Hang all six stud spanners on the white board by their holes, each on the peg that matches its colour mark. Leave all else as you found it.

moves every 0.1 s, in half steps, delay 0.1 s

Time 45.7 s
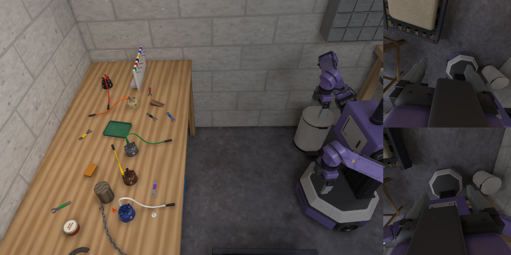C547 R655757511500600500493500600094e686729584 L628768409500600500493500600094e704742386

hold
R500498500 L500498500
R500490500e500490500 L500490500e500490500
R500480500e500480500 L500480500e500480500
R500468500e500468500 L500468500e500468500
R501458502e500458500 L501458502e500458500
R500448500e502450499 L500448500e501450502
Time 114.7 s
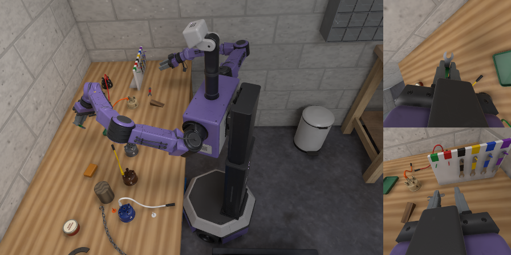C547 R434757631409542502502500600036e565720612 L344736485443581484555552565014e421685426

L500500504 B508500463
R503502503 B511499452
B514499442
L502500504 B517499434
R501500502 B518499427
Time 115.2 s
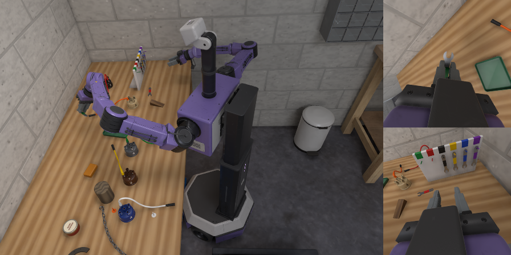C547 R451757644410542514515500599036e578720607 L342736512441581492564552557014e411685442

L499500503 B519499422
L501498502 B519498419
B520498418
B520498421
B519499426
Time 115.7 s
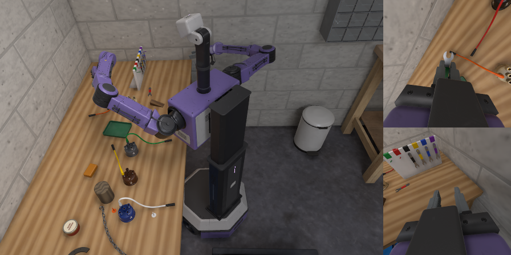C547 R494757664419542541545500590036e606720589 L350736573442581510578552535014e393685488

B517499430
B515499437
R501498497 L501498497 B513499445
B511499457
R497498499 L498500496 B508499469
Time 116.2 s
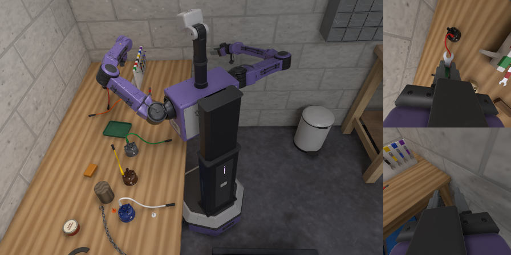C547 R529758670430542558564500577036e620720572 L368736614445581523584552516014e391685520

L496500495 B505500482
R495498498
L498498494
hold
hold
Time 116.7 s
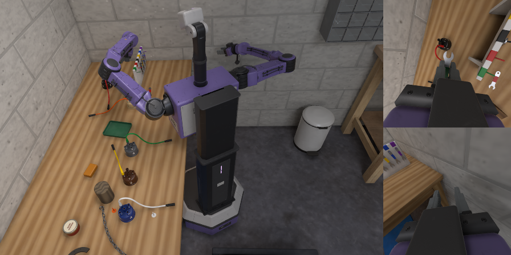C547 R536757671433542561567500574036e621720570 L372736621447581526585552513014e391685524

hold
L516500502491510508500
L535498500481520517500
L555498501473528524500
L568496502472530525500
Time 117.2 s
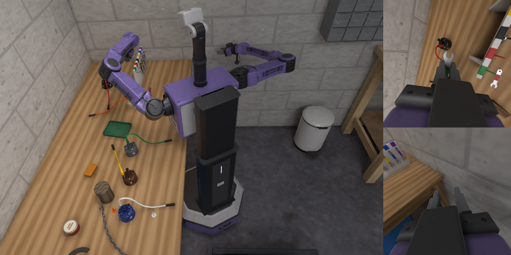C547 R535757671433542561567500574036e621720570 L375736621444579524582557503014e393683526

L575498503470530526500e537486530
L578498504469530524500
L578500504468528522500
L580500503468528522500
L580500503466528523500
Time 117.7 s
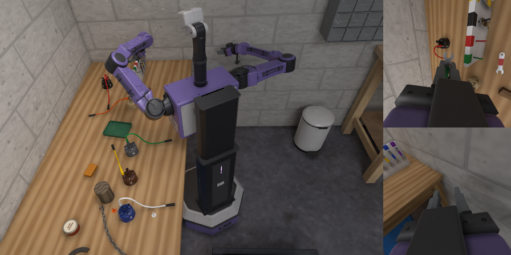C547 R535757671433542561567500574036e621720570 L391736622435573520568568473014e402680533

L579502501466528523500e551496539
L577508502466526521500e551502539
L575514503466524521500e554508540
L571522504464524522500e557510541
L569532503464524522500e555516542
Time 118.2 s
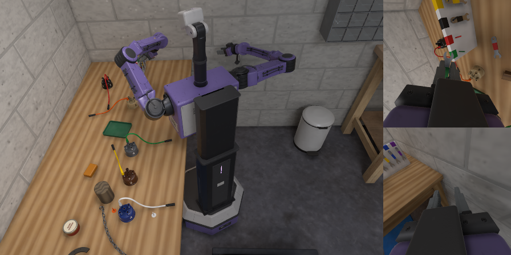C547 R536757671433542561567500574036e621720570 L407737623427567516549567444014e414680541

L559546501463524520500e550524542
L548556499463524520500e543532540
L530566500460522519500e533542538
L517572499460522519500
L504576500460522519500
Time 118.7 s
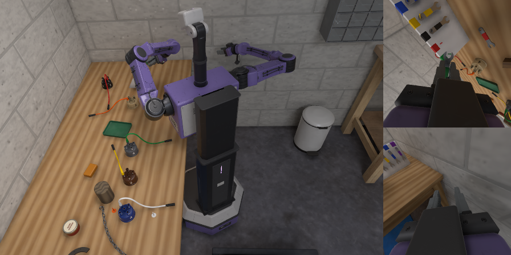C547 R536757671433542561567500574036e621720570 L418747623421560512529555422014e421685548

L499578498460522519500
L492578497460520519500e513558529
L486576497459518517500e510562528
L473570498459518517500e499562522
L459558500457518516500
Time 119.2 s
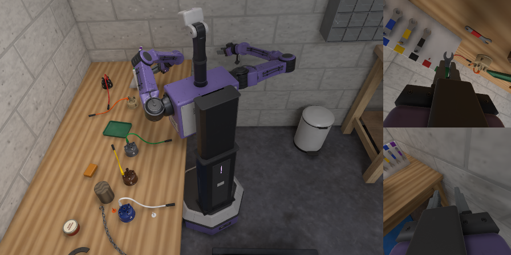C547 R536757671433542561567500574036e621720570 L418763623415551507510531406014e425697555

L450540500457516516500
L450522500459514515500
L465508500472510512500
hold
L496500500496502502500
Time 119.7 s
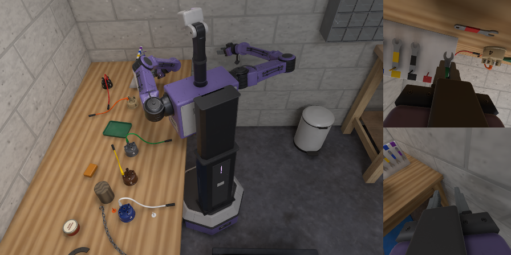C547 R536757671433542561567500574036e621720570 L408771623410543503497501400014e423706557

hold
hold
hold
L491500499
L482502499500502500500
L478504499
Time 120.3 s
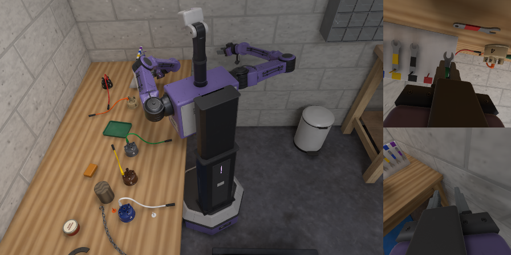C547 R536757671433542561567500574036e621720570 L407771623410543503497500400014e422706557

L478504499
L480504500
L480502500
L478504500
L474504500
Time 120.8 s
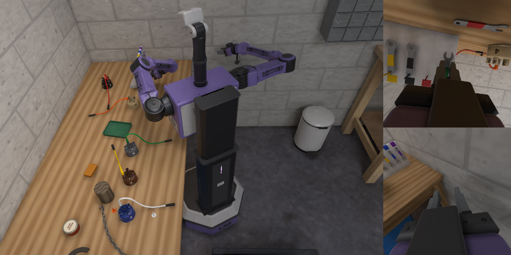C547 R536757671433542561567500574036e621720570 L403772623410542504496500400014e420706556

L474504500e481510497
L477504501
L483504501
L489504500500500500522
hold
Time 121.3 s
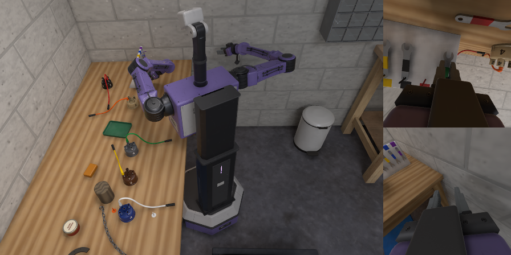C547 R536757671433542561567500574036e621720570 L398773623410543504496500400014e417707556

hold
hold
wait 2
L513500499
L528500499501500502500
L554496499
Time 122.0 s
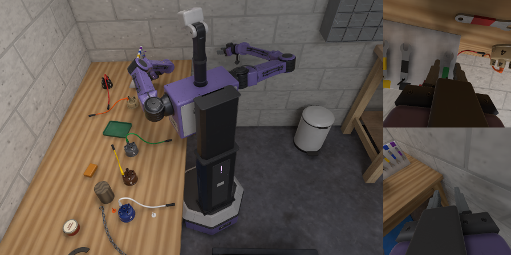C547 R536757671433542561567500574036e621720570 L399774623410543504496500400036e418707556

L575492497500498500500
L591488490507492491500e545484509
L593486482516486480500e532478504
L573490478521480474500
L547498478524478470500
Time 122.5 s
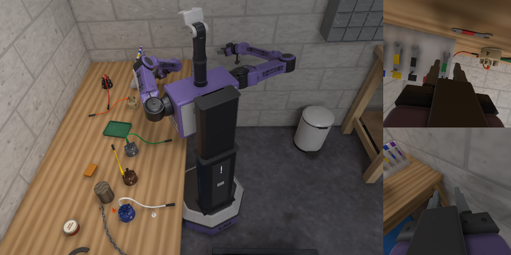C547 R536758671433542561567500574036e621720570 L415772621412548502501506400036e426704557

L524504479524476470500
L509508481523474468500
L499510483524472470500
L495510483524472470500
L491508484524470470500e455490482
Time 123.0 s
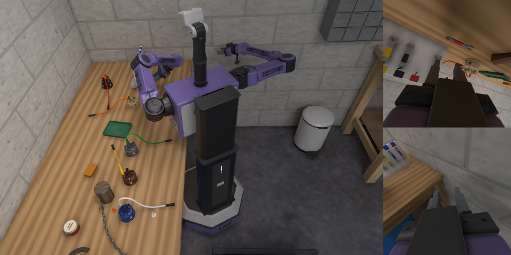C547 R536757671433542561567500574036e621720570 L419773617425566497522521405036e420699554

L489508485522470471500e452492479
L490508487523470473500e454494478
L491506489521470474500e458492477
L491504489521468474500e459492476
L492502491521466474500e459494476
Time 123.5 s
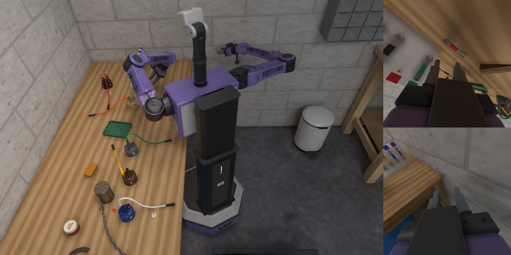C547 R536757671433542561567500574036e621720570 L417775614441580495547530417036e411697550

L492500491521466474500
L492498492520466476500
L491498493520466476500
L493498494518466477500
L494496496518464475500
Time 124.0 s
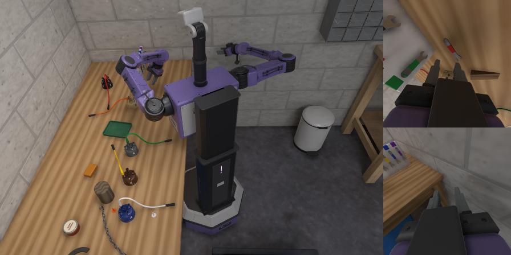C547 R536757671433542561567500574036e621720570 L416775613456590496569531434036e404696545

L494496496518464475500
L494496496518464477500e464502472
L492496497518464477500
L493496499517464478500
L494496501517462478500
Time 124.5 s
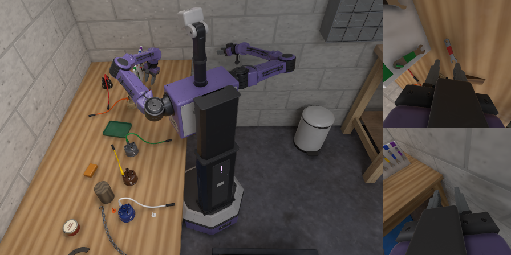C547 R536757671433542561567500574036e621720570 L414774612474597500590524462036e396695538

L494500501517462478500
L493504499517462478500
L493512499516462476500
L491522499514462477500e469520474
L492542501513464479500e469532478
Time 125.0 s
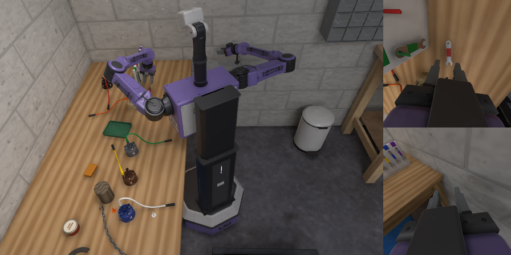C547 R536757671433542561567500574036e621720570 L413775612490599507599511491036e390696532

L492554501512470482500e474534485
L494544501508480488500
L496524500
hold
hold
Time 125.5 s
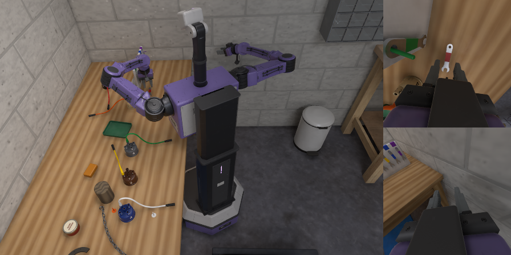C547 R535757671433542561567500574036e621720570 L412783612498599512600501509036e387701530

hold
hold
L501526497
L504550494502500499500
L504562494
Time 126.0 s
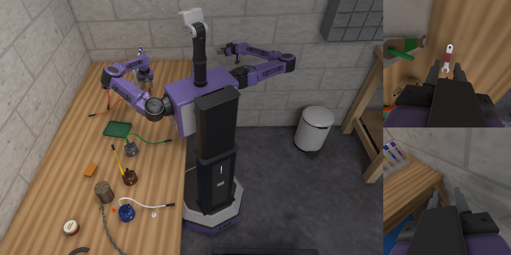C547 R536757671433542561567500574036e621720570 L412786612498599512600500509036e387702531

L501552497
L500538500
L500524500
L502514499
Le498508501
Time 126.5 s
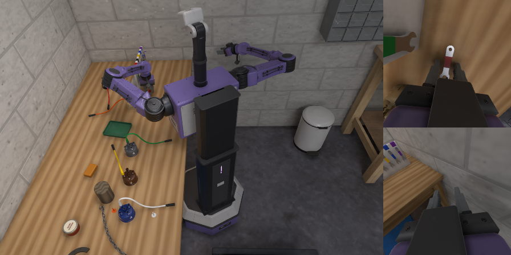C547 R536757671433542561567500574036e621720570 L412794611499599513600500509036e387705532

hold
hold
hold
L500502500500500500474
hold
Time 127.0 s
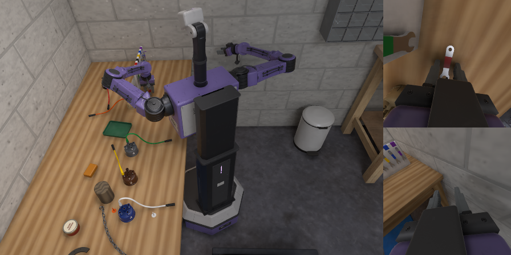C547 R536757671433542561567500574036e621720570 L412794611499599513600500509036e387706532

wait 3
L500502500500500500495
hold
hold
L498490501
L498474501497500499500
L498446501
L500426500498498501500e501468487
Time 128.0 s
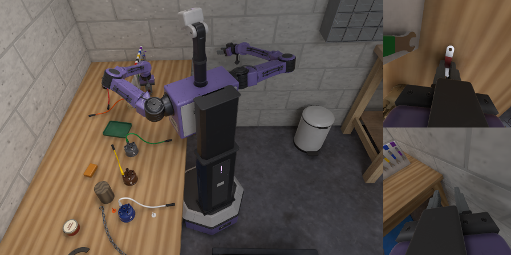C547 R536757671433542561567500574036e621720570 L412793611499599512600500509014e387705532

L503424501500488511500e510458493
L508436503502474519500
L519456509503466527500
L530470515504462529500
L540480518506462530500
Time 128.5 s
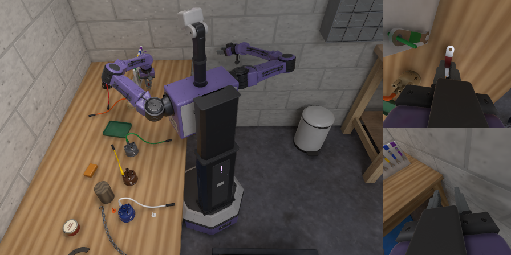C547 R535757671433542561567500574036e621720570 L414779612487598512597510523014e393694534

L543484519508462529500
L544488516511462530500
L544490516513464529500e589474547
L545490518514464529500e592482543
L545490520517466530500e596488542
